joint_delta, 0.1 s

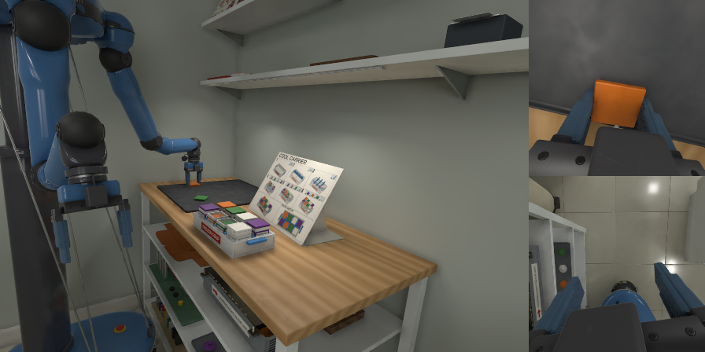R joints 50 -6 128 0 -104 0, 309 -488 966, 20 -24 -95, -76 -65 0, 94. L joints 61 23 67 0 -89 -116, 315 646 819, 0 0 -100, -81 -58 0, 57. Torso joints 739. Base. Camera 563 -1026 1232, 9 97 -20, 99 -8 6

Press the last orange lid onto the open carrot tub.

L500500500500500500490 B500500500
